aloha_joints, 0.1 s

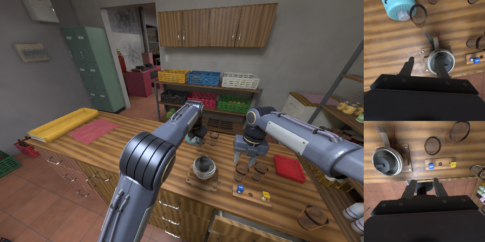R joints -21 14 -9 88 -18 83 25, 439 -204 236, 0 0 -100, -17 -99 0, 47. L joints -50 47 -43 63 12 72 167, 568 4 213, 20 -8 -98, -45 -89 -2, 54. Torso joints 510. Base. Camera 61 11 665, 83 11 -54, 13 -99 0
[-0.871, 0.826, -0.746, 1.099, 0.217, 1.261, 2.918, 0.49, -0.367, 0.249, -0.152, 1.534, -0.307, 1.443, 0.442, 0.43, 0.510, 0.000, 0.000, 0.000]

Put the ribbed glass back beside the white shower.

[-0.838, 0.864, -0.749, 1.160, 0.281, 0.981, 2.928, 0.70, -0.367, 0.249, -0.151, 1.533, -0.307, 1.444, 0.442, 0.43, 0.510, 0.000, 0.000, 0.000]
